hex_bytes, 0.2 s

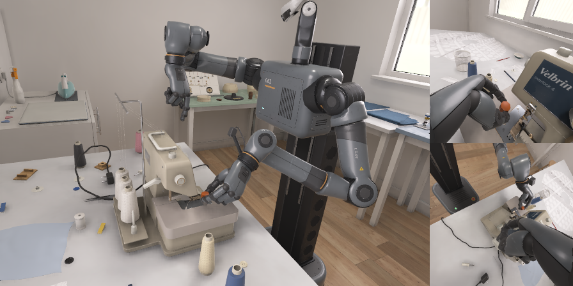R -132 244 907, -44 83 34, 54 55 -64, 0, tips 35 77 95, 30 110 121, 6 40 65, -13 38 60. L 7 438 663, -72 69 11, 0 -16 99, 6, tips 17 -31 123, 25 -62 125, 6 -45 64, -14 -43 56. Base. Camera 1312, 2 38 92, 100 -6 0

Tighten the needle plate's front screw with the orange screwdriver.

800800800800800800FFF8008008008008008008008008008008008007FB8458099598476C1FFF800800800800800800800800800800800800800800800
